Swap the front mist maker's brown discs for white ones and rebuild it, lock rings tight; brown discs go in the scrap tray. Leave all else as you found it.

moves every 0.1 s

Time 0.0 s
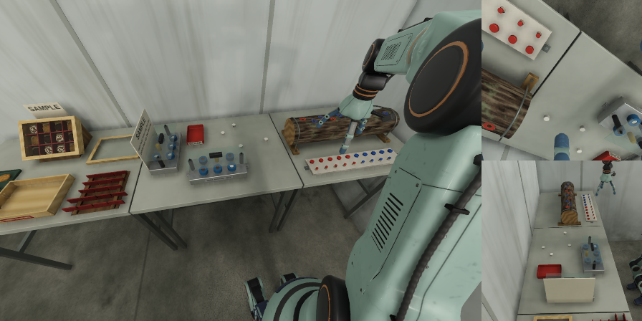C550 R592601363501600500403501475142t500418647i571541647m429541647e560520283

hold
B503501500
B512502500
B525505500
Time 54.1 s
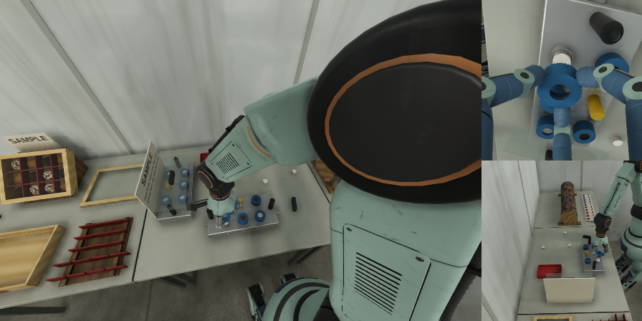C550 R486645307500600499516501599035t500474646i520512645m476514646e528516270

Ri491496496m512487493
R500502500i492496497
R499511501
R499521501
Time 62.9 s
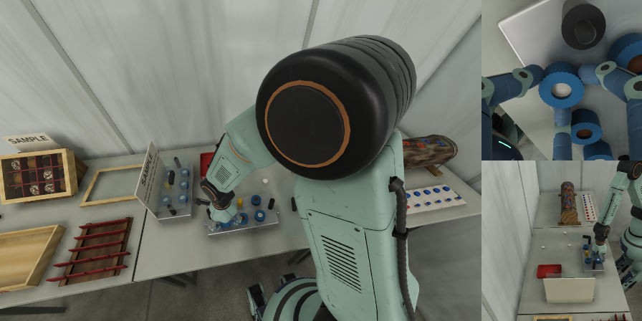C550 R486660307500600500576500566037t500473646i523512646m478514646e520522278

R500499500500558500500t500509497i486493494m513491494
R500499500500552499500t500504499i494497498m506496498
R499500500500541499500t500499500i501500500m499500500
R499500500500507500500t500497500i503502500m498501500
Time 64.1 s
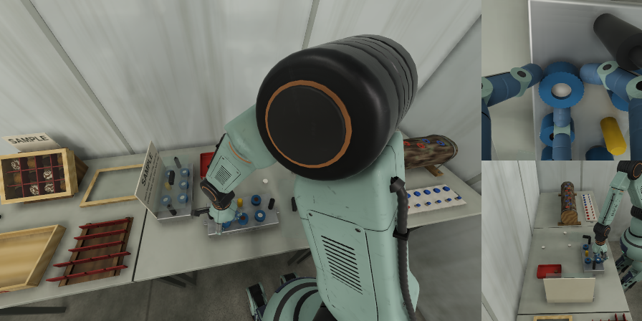C550 R486660307500600500521500598040t500472646i524514647m476514647e520522278

R500500500500530500500t500507497i491495496m509495496
R500500500500551500500t500512495i484491492m516491492
R500500500500557500500t500515494i481490491m518489491
R500500500500557499500i482491492
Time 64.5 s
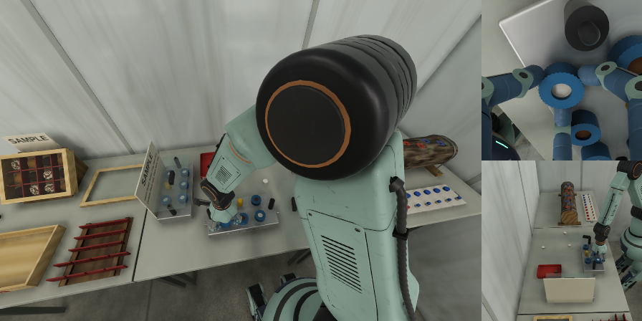C550 R486660307500600500574500567036t500474646i523512645m478514646e520522278

R500499500500556499500t500512496i484492494m515489493
R500499500500550500500t500505498i493496497m507495497
R500499500500540500500t500499500i501500500m499500500
R500499500500525500500t500497500i502501500m498501500
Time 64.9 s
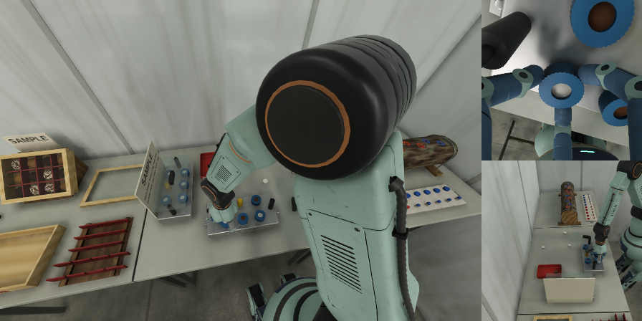C550 R486660307500600500600500500038t500473646i523512646m478515646e520522278

Ri502502500m498501500
R500500500t500498500
Rt500499500m499500500
hold
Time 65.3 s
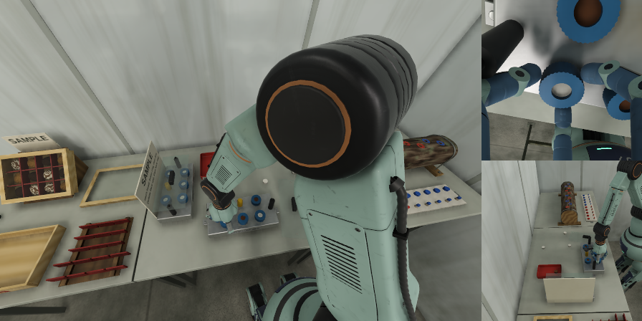C550 R486660307500600500600500491042t500470646i525514646m475516646e520522278

R500500500500484500500
R500500500500461500500t500499500i501501500m498500500
R500500500500448500500i502502500
R500500500500445500500t500498501i502502501m498500501
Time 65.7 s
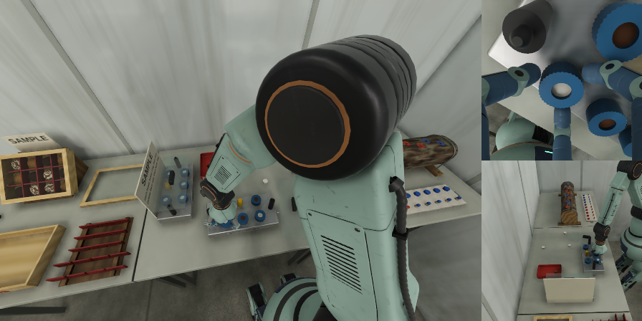C550 R486660307500600500588500548045t500470646i526515646m474516646e520522278

R500500500500446501500
R500500500500446501500t500501501i499500501m501499501
R500501500500451500500t500505500i497497500m504497500
R500501500500461500500i496497500m505497500
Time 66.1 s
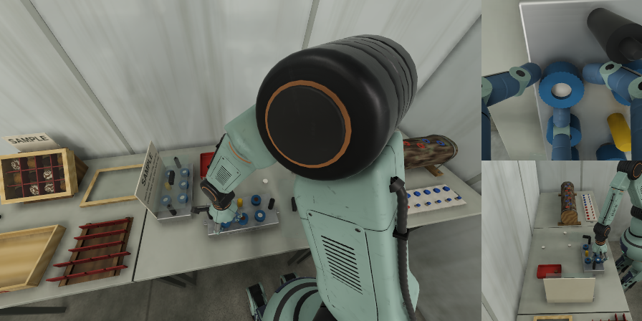C550 R486660307500600500531500595042t500471647i525515647m475514647e520522278

R500500500499481500500t500505500i496497500m505497500
R500499500500505500500t500502499i497498499m504498498
R500500500500526500500t500515494i481489491m520489490
R500500500500540500500t500526487i468482480m532482479
